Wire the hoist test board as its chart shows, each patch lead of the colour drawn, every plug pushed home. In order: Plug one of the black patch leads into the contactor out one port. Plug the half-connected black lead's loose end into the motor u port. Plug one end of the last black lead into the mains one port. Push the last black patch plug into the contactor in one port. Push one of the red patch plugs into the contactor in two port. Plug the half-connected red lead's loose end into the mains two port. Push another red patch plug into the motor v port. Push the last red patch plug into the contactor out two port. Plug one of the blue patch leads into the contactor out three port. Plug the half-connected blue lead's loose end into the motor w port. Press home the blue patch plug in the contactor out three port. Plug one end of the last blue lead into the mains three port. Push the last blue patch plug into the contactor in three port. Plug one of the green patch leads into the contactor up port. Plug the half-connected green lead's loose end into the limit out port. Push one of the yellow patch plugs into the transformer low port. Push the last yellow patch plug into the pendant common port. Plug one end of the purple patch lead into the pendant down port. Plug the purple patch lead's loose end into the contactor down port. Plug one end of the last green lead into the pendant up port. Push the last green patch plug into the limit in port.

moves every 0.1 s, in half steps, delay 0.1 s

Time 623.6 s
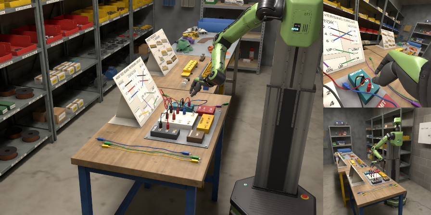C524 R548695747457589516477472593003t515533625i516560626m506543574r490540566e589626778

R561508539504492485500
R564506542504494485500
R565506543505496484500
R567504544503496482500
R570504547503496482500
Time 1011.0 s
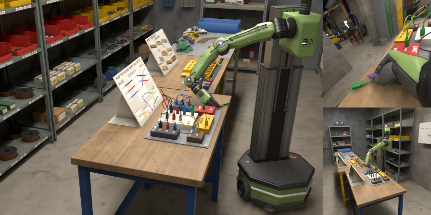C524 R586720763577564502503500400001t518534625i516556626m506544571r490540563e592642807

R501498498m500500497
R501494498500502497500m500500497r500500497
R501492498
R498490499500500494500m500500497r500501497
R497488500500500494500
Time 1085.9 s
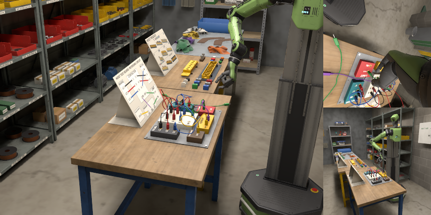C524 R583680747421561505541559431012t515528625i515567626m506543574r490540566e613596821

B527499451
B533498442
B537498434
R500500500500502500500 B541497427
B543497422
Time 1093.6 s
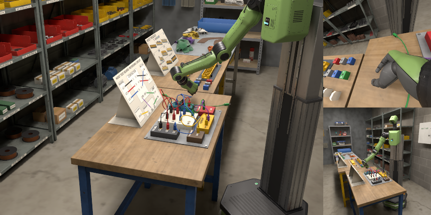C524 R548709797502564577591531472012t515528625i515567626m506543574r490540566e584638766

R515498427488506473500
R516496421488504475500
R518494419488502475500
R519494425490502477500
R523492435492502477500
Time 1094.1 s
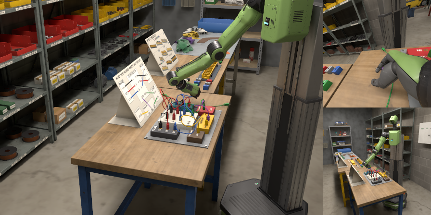C524 R553709778520569569594506467012t515528625i515567626m506543574r490540566e576635753

R526494450493500479500
R529498462495500482500
R528502478497500486500
R525504490499500490500
R522506502500500494500
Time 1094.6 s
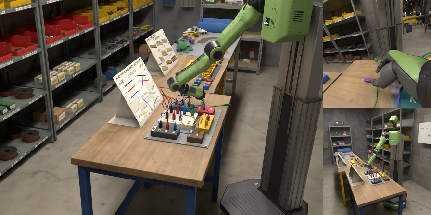C524 R560708767531568566594489467012t515528625i515567626m506543574r490540566e574633746

R516506505500500496500
R508504505
hold
R500500500
hold
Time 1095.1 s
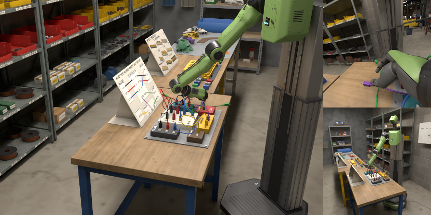C524 R563709768532567566594487468012t515528625i515567626m506543574r490540566e575634747

hold
R500500502
R498498506500500502500
R493498510
R495500510500500504500
R493500512
R495502512500500504500
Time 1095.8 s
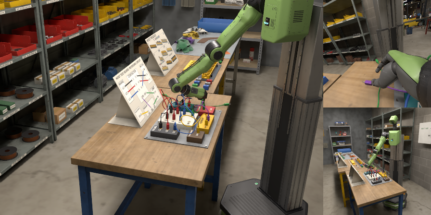C524 R562709770531568567594489468012t515528625i515567626m506543574r490540566e575634748

R493500514500500504500
R493502512500500504500
R493500514500500504500
R493500512502500504500
R493500514502500504500
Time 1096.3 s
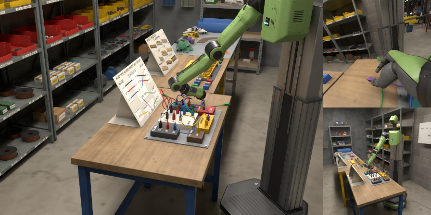C524 R560709773529569567594492468012t515528625i515567626m506543574r490540566e575634750

R493500514500500504500
R493500514500500504500
R493500512500500504500
R493500512500500504500
R493500514500500504500
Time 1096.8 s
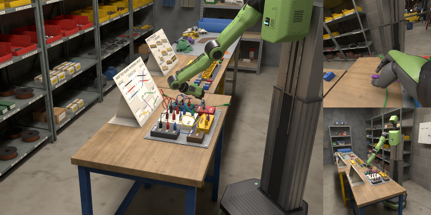C524 R558709776526569567595495468012t515528625i515567626m506543574r490540566e574634752

R493500514502500504500
R493500514502500504500
R493500512500498504500
R493500512500498504500
R495500510
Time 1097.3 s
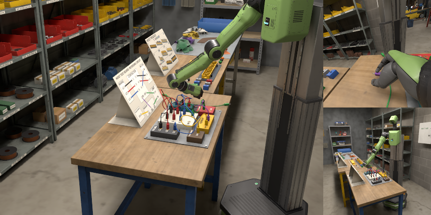C524 R556710780523570567595499468012t515528625i515567626m506543574r490540566e575634754

R495498510502500504500
R495498508
hold
R498500502
hold
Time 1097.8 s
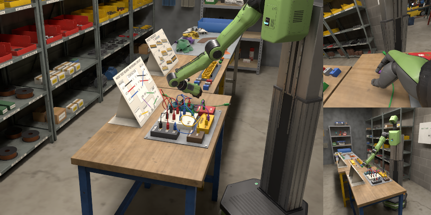C524 R555709782522570568595501468012t515528625i515567626m506543574r490540566e575634755

hold
hold
B502500495
B506500481
B511500464
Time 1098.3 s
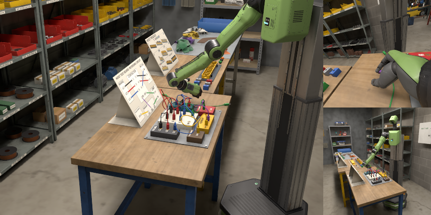C524 R555709784523570567594501467012t515528625i515567626m506543574r490540566e575634757

R500502502 B514499453
B514499456
B509500471
R500498498
R502496496
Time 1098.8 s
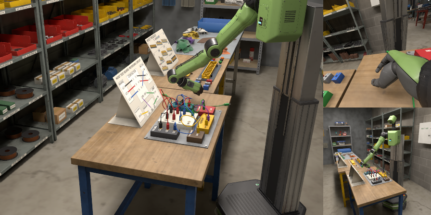C524 R559710794531570564589501455012t515528625i515567626m506543574r490540566e575634765

hold
hold
hold
R500500498
R502500494
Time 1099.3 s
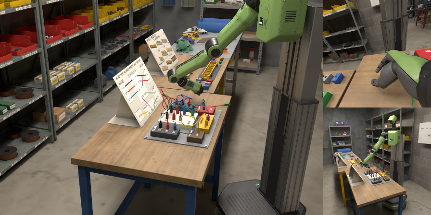C524 R559709794531570564590501456012t515528625i515567626m506543574r490540566e575634765

R501502490
R499502490
R498504494498498500500
R498504496498498502500
R500506500
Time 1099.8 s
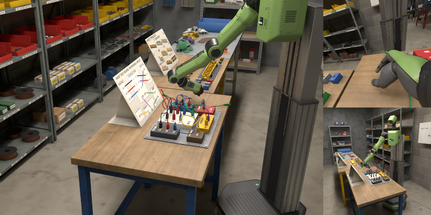C524 R559710792530571564590501456012t515528625i515567626m506543574r490540566e576634764

R502506500500498502500
R502506500500498502500
R500504494498498502500
R497502484498498500500
R494498472496500498500
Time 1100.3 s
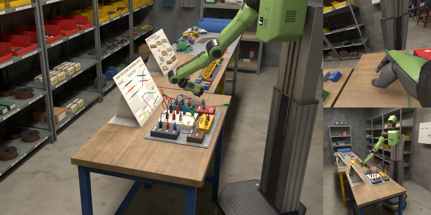C524 R559711791528572564591502458012t515528625i515567626m506543574r490540566e577635763

R491494457496500496500
R488490445494500494500
R486486435494500494500
R487482431493500492500
R494484434493500490500
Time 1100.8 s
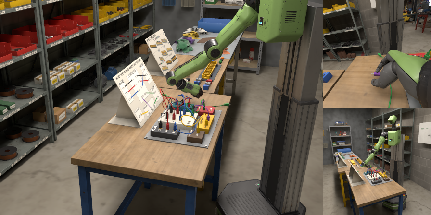C524 R556709776532574560591495458012t515528625i515567626m506543574r490540566e572633755

R500488446493498490500
R508494463497498492500
R514500477500500494500
R519506491500500494500
R520508499500500494500
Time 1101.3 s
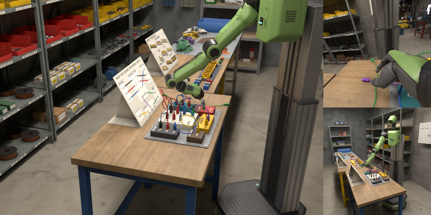C524 R559708767536573558590488459012t515528625i515567626m506543574r490540566e571632750

R518508505
R514508505502500496500
R510504505
hold
hold
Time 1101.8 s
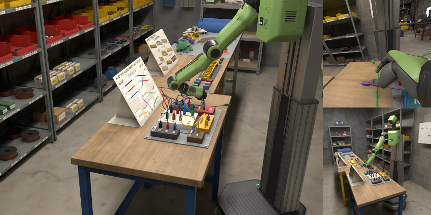C524 R562709768538572558590486459012t515528625i515567626m506543574r490540566e572633750

hold
R500502502500500502500
R500506506500500504500
R503508508502500504500
R501508510500500506500
R501508510500498506500
